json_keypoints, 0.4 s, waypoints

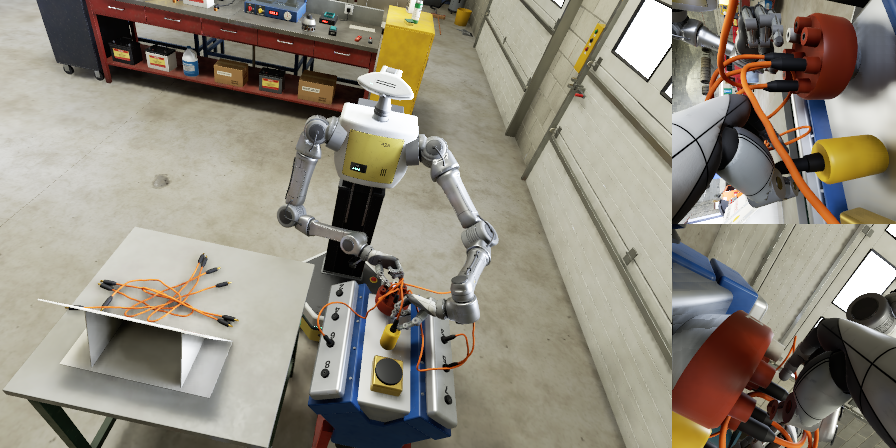R 540 171 105, 91 42 -8, -42 91 1, 16, tips 15 28 134, 16 73 136, 7 47 80, -11 44 71. L 704 179 112, 40 -61 -68, 82 57 -2, 16, tips 15 -28 134, 16 -73 135, 7 -47 80, -11 -44 74. Base. Camera 1508 -79 1200, -75 -1 -66, -13 98 14
{"right": {"points": [430.8, 120.8, 113.8, 547.0, 154.5, 104.4, 532.1, 186.9, 104.6], "thumb": [14.9, 28.2, 134.1], "index": [16.2, 72.9, 135.8], "middle": [6.9, 47.2, 79.9], "ring": [-10.6, 43.7, 71.2]}, "left": {"points": [655.7, 252.5, 193.8, 718.8, 188.8, 112.0, 689.6, 168.7, 112.9], "thumb": [14.9, -28.1, 134.0], "index": [16.1, -72.9, 135.2], "middle": [7.0, -46.8, 79.6], "ring": [-10.7, -43.8, 73.7]}, "base": [0.0, 0.0, 0.000]}

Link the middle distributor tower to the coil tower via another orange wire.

{"right": {"points": [403.6, 105.4, 140.9, 520.4, 137.2, 133.5, 506.3, 169.4, 132.8], "thumb": [14.5, 28.1, 134.2], "index": [16.5, 73.0, 134.9], "middle": [6.8, 47.5, 80.0], "ring": [-10.6, 43.7, 71.3]}, "left": {"points": [636.3, 278.2, 224.6, 701.7, 217.0, 142.7, 672.6, 196.5, 142.5], "thumb": [14.8, -27.5, 133.8], "index": [16.7, -73.2, 135.7], "middle": [6.9, -47.0, 80.0], "ring": [-10.7, -43.8, 71.7]}, "base": [0.0, 0.2, 0.000]}
